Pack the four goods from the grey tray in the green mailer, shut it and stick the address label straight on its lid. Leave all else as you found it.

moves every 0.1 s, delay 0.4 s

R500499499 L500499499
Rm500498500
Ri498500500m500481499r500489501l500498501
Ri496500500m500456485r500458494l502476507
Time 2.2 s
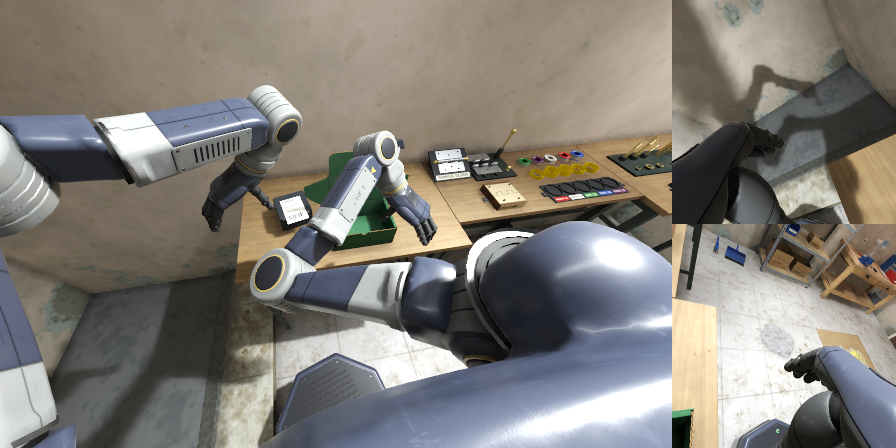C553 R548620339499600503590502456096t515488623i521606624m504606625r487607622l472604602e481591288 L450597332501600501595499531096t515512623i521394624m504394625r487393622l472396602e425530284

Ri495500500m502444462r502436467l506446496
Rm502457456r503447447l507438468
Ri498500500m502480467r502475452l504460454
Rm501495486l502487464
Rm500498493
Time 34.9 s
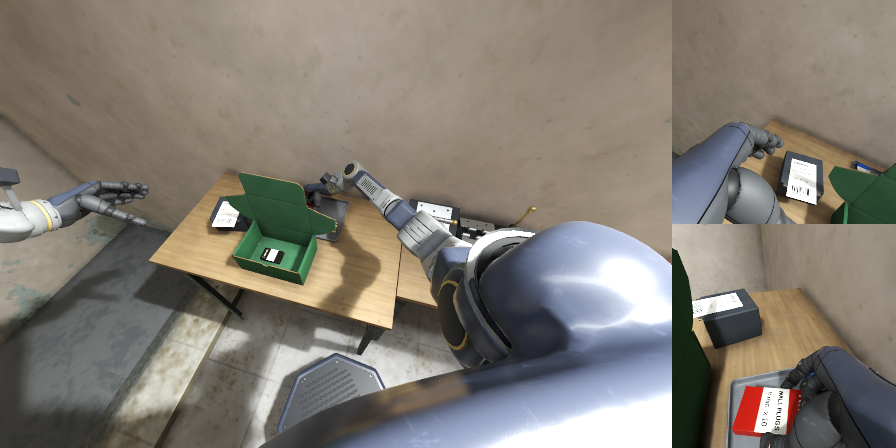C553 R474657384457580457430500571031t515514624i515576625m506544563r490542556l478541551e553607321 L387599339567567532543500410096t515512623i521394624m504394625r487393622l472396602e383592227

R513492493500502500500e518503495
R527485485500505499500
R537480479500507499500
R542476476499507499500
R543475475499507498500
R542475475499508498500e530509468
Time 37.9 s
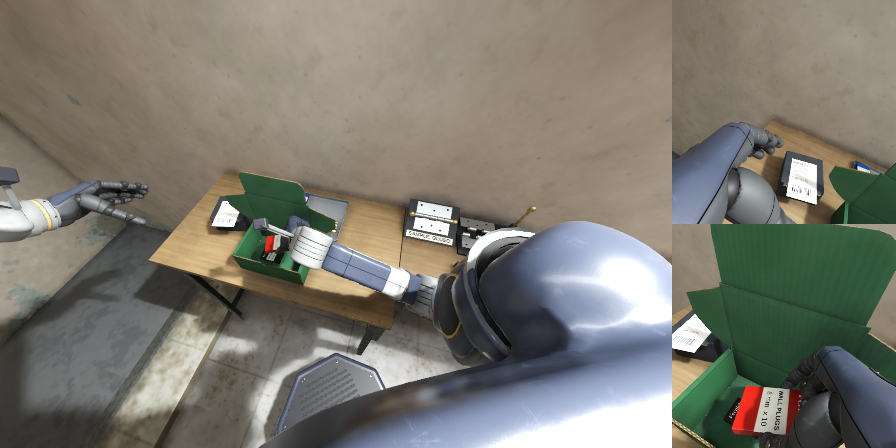C553 R460641339448585507516502599032t516514624i515576625m506545563r489543556l478542551e553627294 L387598339567567532543500410096t515512623i521394624m504394625r487393622l472396602e383592228

R496521504500502501500
R500516501
R501509500500501500500
hold
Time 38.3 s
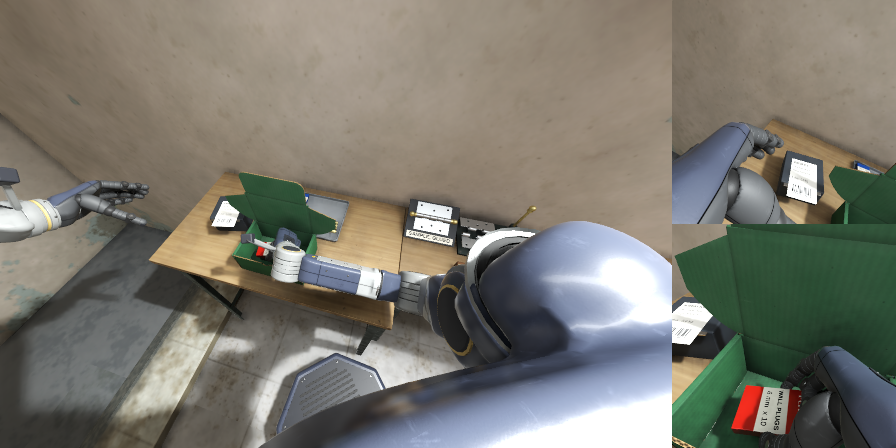C553 R451658343447584513525500597032t517514624i515576625m506545563r489543556l478542551e548627296 L387598339567567532543500410096t515512623i521394624m504394625r487393622l472396602e383592228

hold
hold
hold
hold
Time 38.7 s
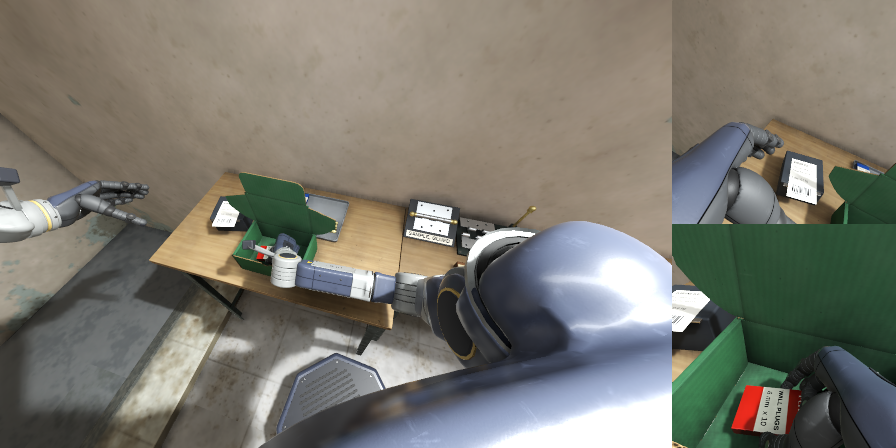C553 R450664344447584514527500596032t517514624i515576625m506545563r489543556l478542551e547627295 L387598339567567532543500410096t515512623i521394624m504394625r487393622l472396602e383592228

hold
R502499500
hold
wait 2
Rt500508499i501493499
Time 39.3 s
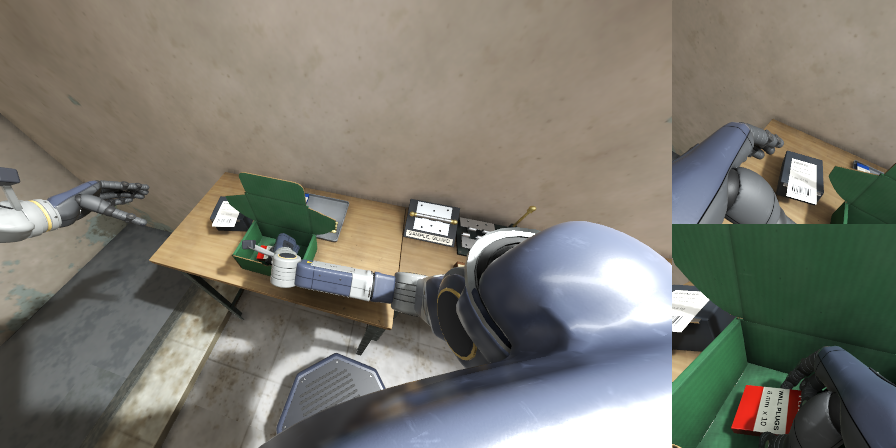C553 R450664344447584514527500596032t517514624i515576625m506545563r489543556l478542551e547627295 L387599339567567532543500410096t515512623i521394624m504394625r487393622l472396602e383592228

Rt499500500i500499500
Rt500498500i500501500
Rt500497500i500502500
Rt500497500i500504500
Rt500497500i500506500m500499503r500499502l500499501
Rt499499500m500499506r501497503l501498505
Rt499501500r500498506l501499504
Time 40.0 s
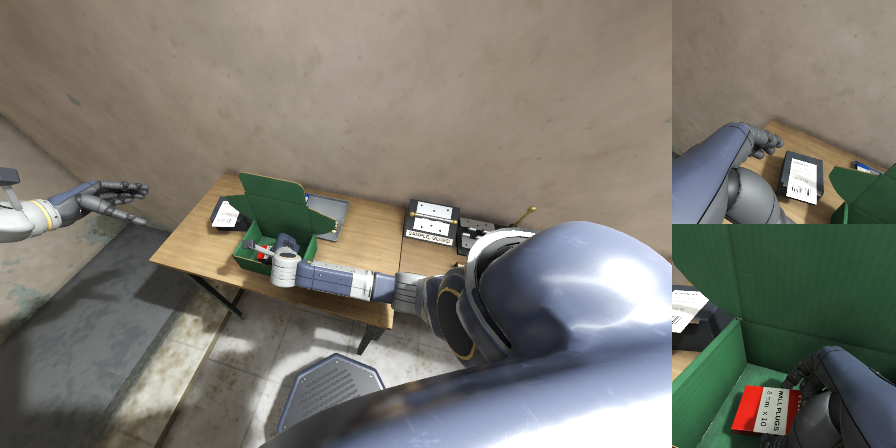C553 R450664344447584514527500596035t516511624i515577625m506545563r489543556l478542551e547627295 L387599339567567532543500410096t515512623i521394624m504394625r487393622l472396602e383592228

R503492499500499500500m500500506r500499504l501498504
R506478497500498500500m500500506r500500503l501499504
R512465494500497500500r500500502l500499504e510500499
R519456491500494501500m500500503r500500502e516501497
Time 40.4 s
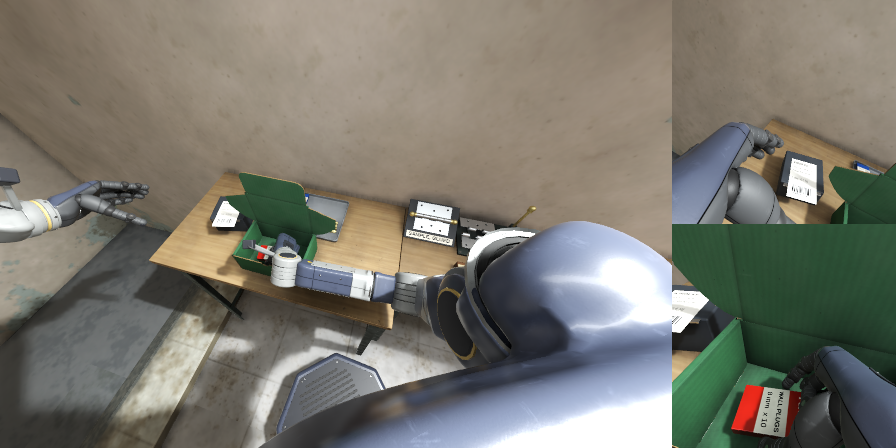C553 R450664344447584514527500596040t516509624i515583625m506544567r490541558l478540553e547627295 L387598339567567532543500410096t515512623i521394624m504394625r487393622l472396602e383592228

R524453489500493501500r500500502l500500502e518501494
R526452488499492501500r500500502e516500495
R529454488499492501500r500500502e516499495
R533457488499492501500r500500502e517499495
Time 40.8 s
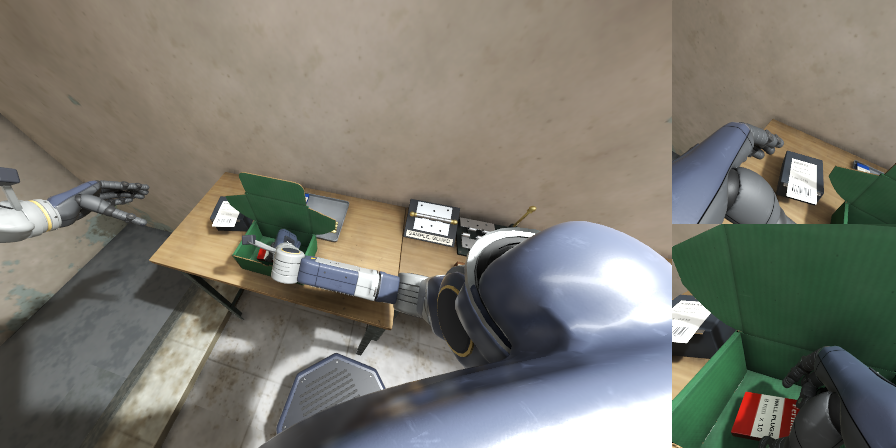C553 R453653343447584512523500597038t515510624i515583625m506543573r490540562l478539558e551627294 L387599339568567532543500410096t515512623i521394624m504394625r487393622l472396602e383592228

R537461489499492501500e519499492
R542466490499492501500e521499488
R547471492499492501500e524499483
R551477496499493501500e525498478
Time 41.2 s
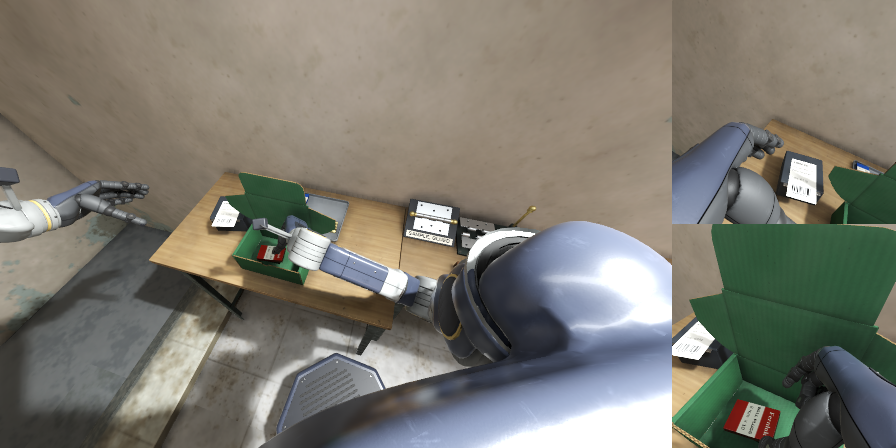C553 R465632337444583505512502599038t515510624i515583625m506543574r490540565l478539559e559628291 L387598339568567532543500410096t515512623i521394624m504394625r487393622l472396602e383592228

R552484503498494501500e526496476
R552491512498495502500e525495477
R547501522499496502500
R538514531500497502500
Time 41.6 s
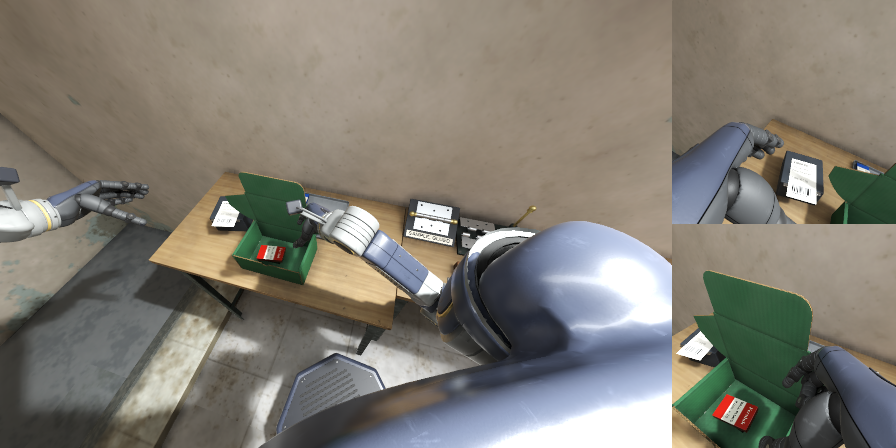C553 R483618334442582498500503600039t515510624i515583625m506543574r490540566l478539559e569627283 L387598339568567532543500410096t515512623i521394624m504394625r487393622l472396602e383592228

R526526536500498502500
R515535537500499502500
R505540535501500502500e496502498
R498543533502501502500e494502502
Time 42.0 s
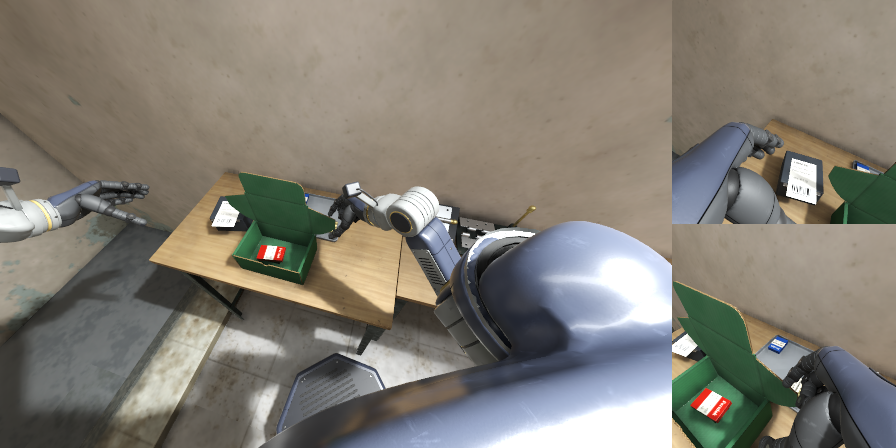C553 R504616341440580492493505600039t515510624i515583625m506543574r490540566l478539559e576626273 L387598339567567532543500410096t515512623i521394624m504394625r487393622l472396602e383592228

R492544531502501502500
R487544529502501503500
R482542527
R478540525502502502500
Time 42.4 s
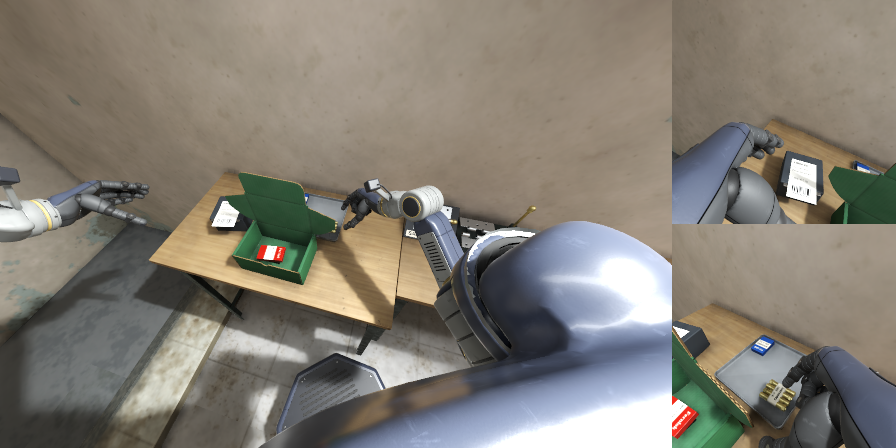C553 R509632357438578492492504600039t515510624i515583625m506543574r490540566l478539559e575627272 L387598339567567532543500410096t515512623i521394624m504394625r487393622l472396602e383592228

R479535522502502502500
R481527516501502502500
R487516510501501501500e498497514
R494506503e501498507
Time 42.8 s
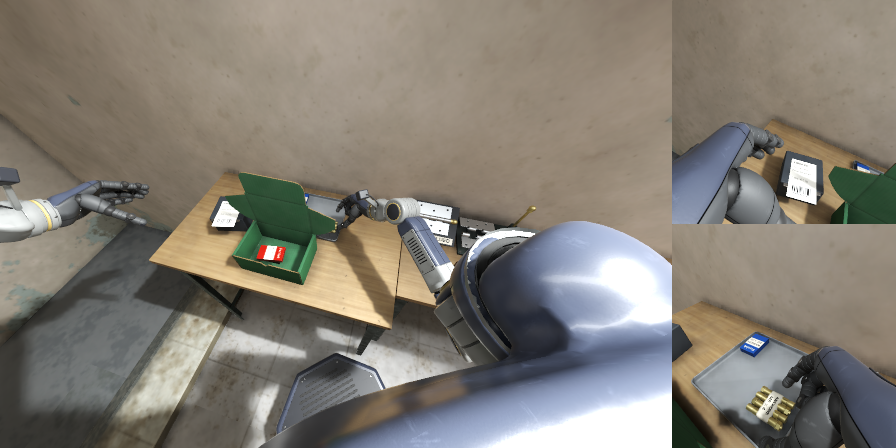C553 R503650370435576493492502600039t515510624i515583625m506543574r490540566l478539559e572627278 L387598339567567532543500410096t515512623i521394624m504394625r487393622l472396602e383592228

hold
hold
hold
hold
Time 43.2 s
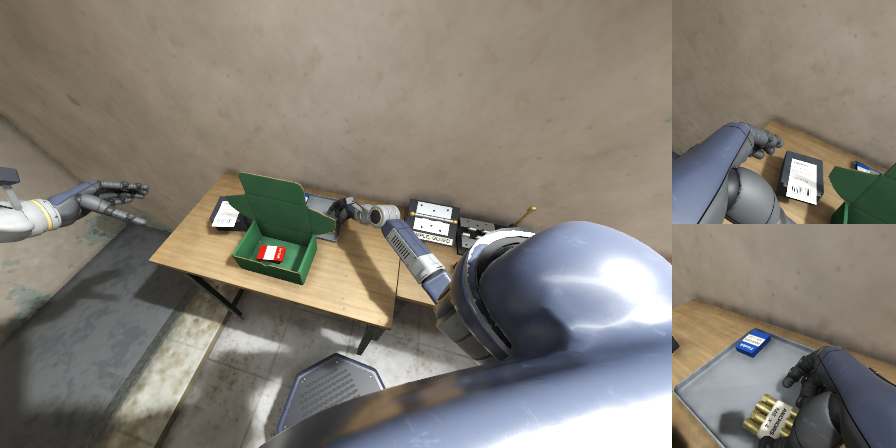C553 R496660376433574496494501600039t515510624i515583625m506543574r490540566l478539559e571626284 L387598339567567532543500410096t515512623i521394624m504394625r487393622l472396602e383592227

hold
R499500499
hold
hold
hold
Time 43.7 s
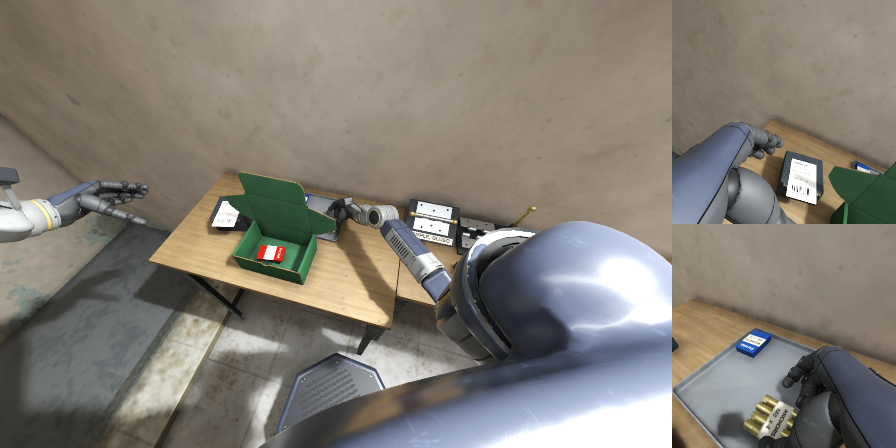C553 R496660376433574496494500600039t515510624i515583625m506543574r490540566l478539559e571626283 L387598339567567532543500410096t515512623i521394624m504394625r487393622l472396602e383592228

R500507499500500498500t500496500i500504500
R499514499501500496500
R499515500
R500513499500500499500
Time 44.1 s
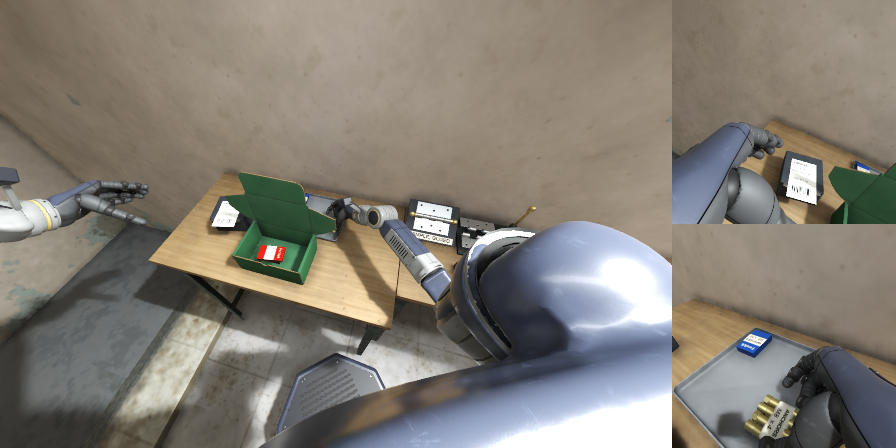C553 R496660376433574496494500600039t515510624i515583625m506543574r490540566l478539559e571626284 L387598339567567532543500410096t515512623i521394624m504394625r487393622l472396602e383592228

R501508499
hold
hold
hold
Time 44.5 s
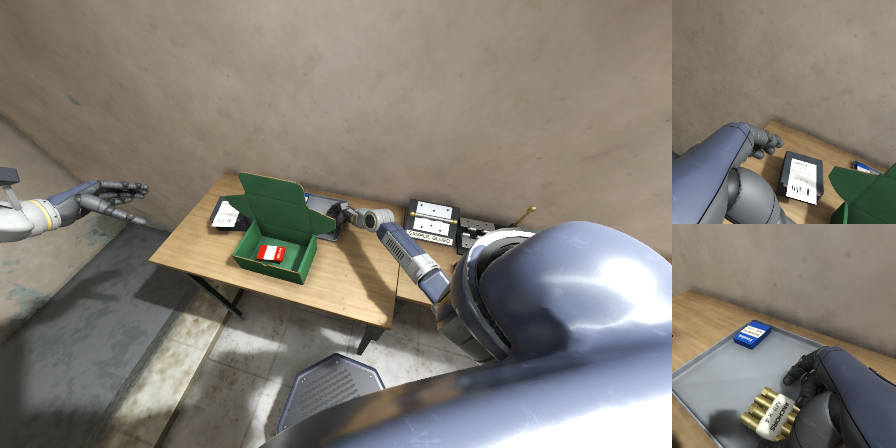C553 R495667376436577496494500600044t515507624i515587625m506543574r490540566l478539559e570627284 L387598339567567532543500410096t515512623i521394624m504394625r487393622l472396602e383592228

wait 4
Rt500505500i500495500
hold
Ri500495500
Rt500499500i500495500
Ri500495500
Ri500495500
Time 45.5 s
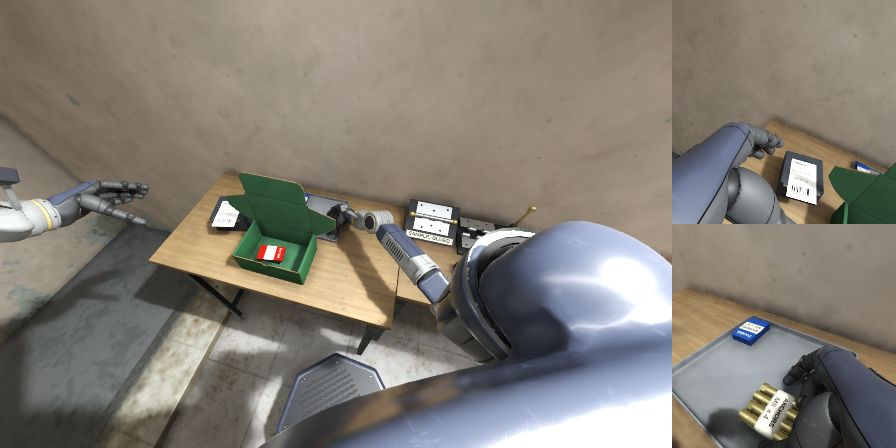C553 R495667376436577496494500600041t515508624i515585625m506543574r490540566l478539559e569627284 L387598339567567532543500410096t515512623i521394624m504394625r487393622l472396602e383592228

Ri500495500
Ri500495500
R501499499t500504500i500497500
Rt501509500i501493499m500500498r500500498l501500498
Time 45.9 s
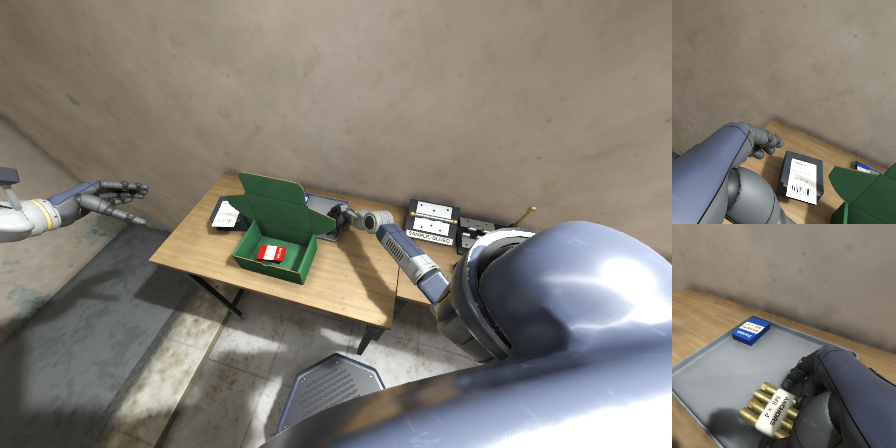C553 R495667376436577496494500600038t515509624i515580625m506543574r490540566l478539559e569627284 L387598339567567532543500410096t515512623i521394624m504394625r487393622l472396602e383592228

Rt501514499i502489498m500500497r500500497
Rt501514499i502487498m500500497l501501497
R501493499t500516498i501485497m500500497r500500497
R501482499i501484497m500500497r500500497l501500497
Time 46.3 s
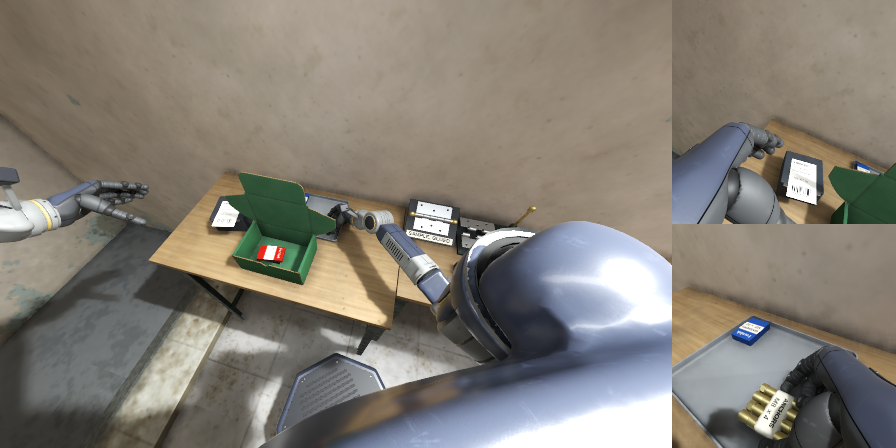C553 R495667376436577496494500600036t515509624i515576625m506543574r490540566l478539559e569627284 L387598339567567532543500410096t515512623i521394624m504394625r487393622l472396602e383592228

R501475499t502515499m500500497l500500498
R501475499m500500497r500500497l500500498e506496506
R501481499m500500497l500500498
hold
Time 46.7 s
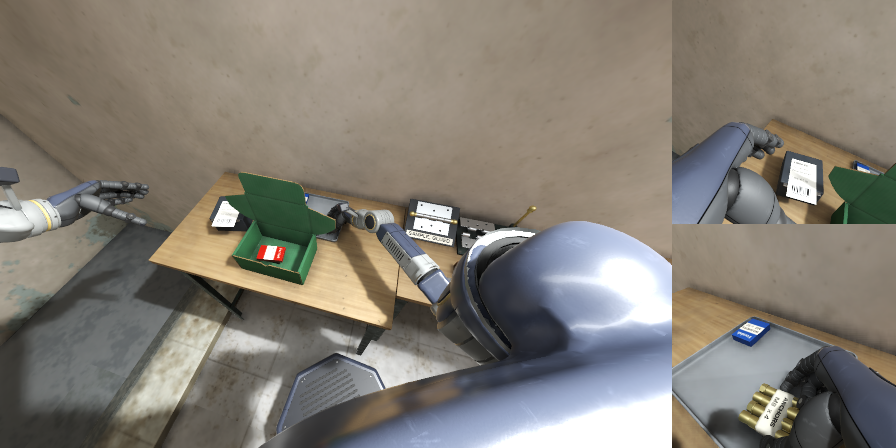C553 R495664376436577496494500600033t514511624i515575625m506544570r490540562l479540556e570627283 L387598339567567531543500410096t515512623i521394624m504394625r487393622l472396602e383592227

Rm500500497r500501498l500501498
hold
hold
R511489492499500499500m500501498r500501499l500501499
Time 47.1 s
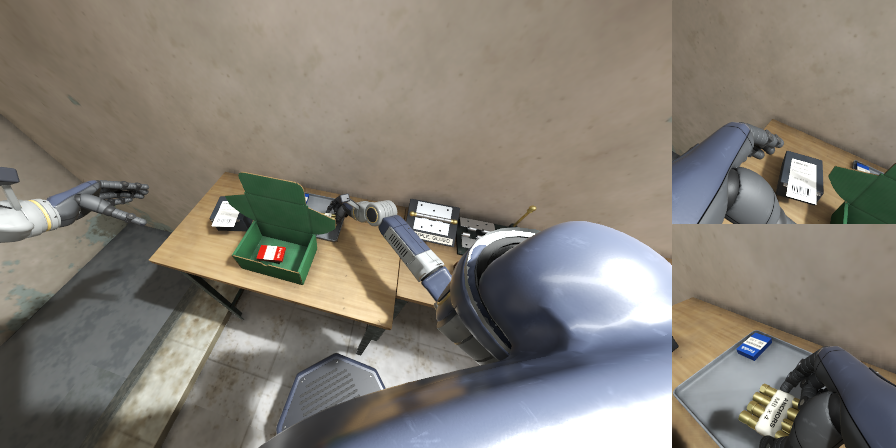C553 R496657376436577496494500600034t514511624i515575625m506544566r490540559l479540553e571626285 L387598339567567532543500410096t515512623i521394624m504394625r487393622l472396602e383592227

R523479485498500497500
R530472479497499496500
R532468473496499495500m500501500r499501499
R531466469496499495500e512497485
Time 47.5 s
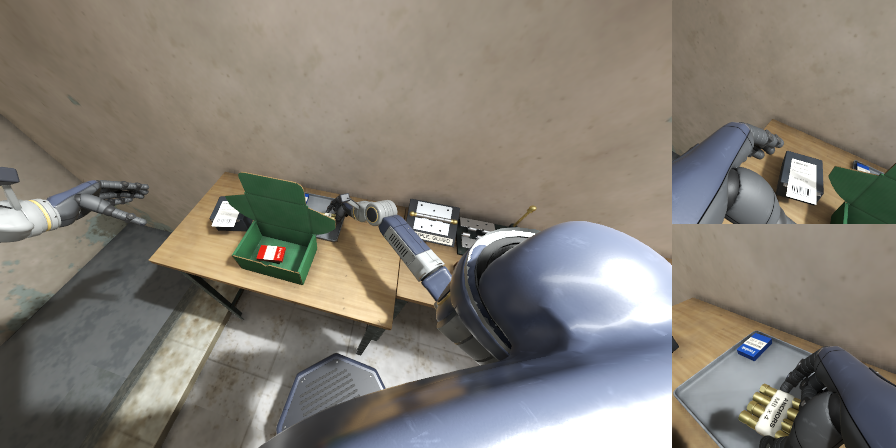C553 R497656375437577496494501600034t514511624i515575625m506544564r490541557l478541552e572626283 L387598339567567531543499410096t515512623i521394624m504394625r487393622l472396602e383592227

R527465466496499496500e513496486
R521465463496499496500e511496488
R514465459496499496500e509497490
R505466456496499497500e507498493
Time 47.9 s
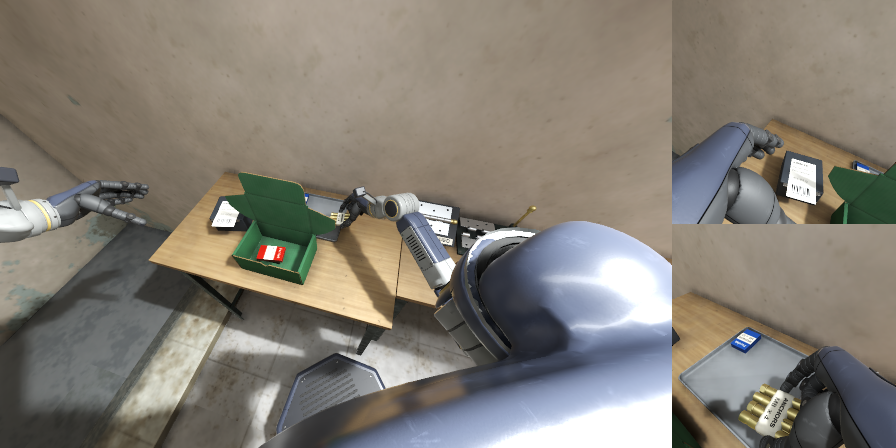C553 R510643365442581492494506600034t514511624i515575625m506545563r490542556l478541551e575626276 L387598339567567532543500410096t515512623i521394624m504394625r487393622l472396602e383592227

R496468456497499497500e504498497
R482474459e500500504
R468480463500500498500e495502512
R457489472501501499500e489503521
